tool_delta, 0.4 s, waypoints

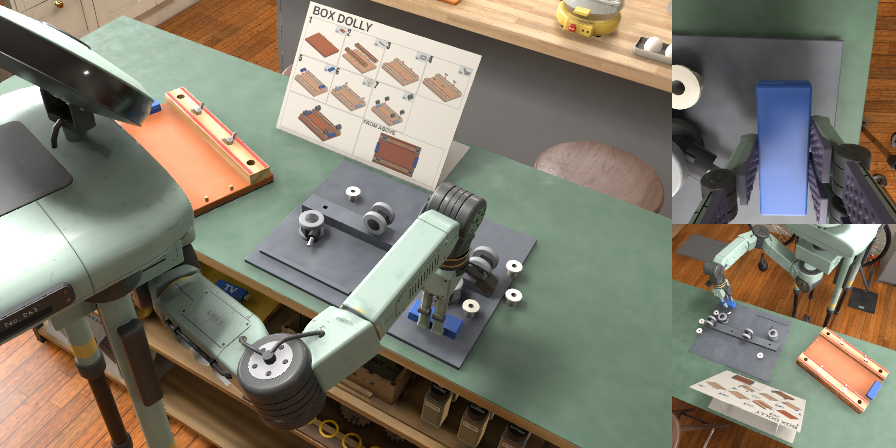R 195 954 768, 0 100 0, -51 0 -86, 31. Base. Camera 1894, 2 69 72, 100 -2 0

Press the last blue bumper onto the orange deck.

R397488467501500471485 B499500500
